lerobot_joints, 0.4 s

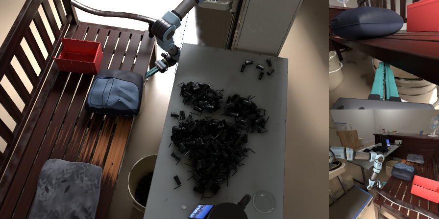R joints 34 100 -1 108 11 -110 -163, 546 -448 325, 72 -69 -12, -70 -70 -18, 3. Torso joints 376. Camera 1725 -94 2080, -48 -10 -87, -20 98 0
{"j1.pos": 33.6, "j2.pos": 99.7, "j3.pos": -1.3, "j4.pos": 107.9, "j5.pos": 10.8, "j6.pos": -110.1, "j7.pos": -163.2, "grip.pos": 3, "t1.pos": 375.8}

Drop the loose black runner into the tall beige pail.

{"j1.pos": 30.4, "j2.pos": 101.4, "j3.pos": -2.4, "j4.pos": 103.3, "j5.pos": 22.8, "j6.pos": -108.4, "j7.pos": -160.9, "grip.pos": 0, "t1.pos": 376.5}
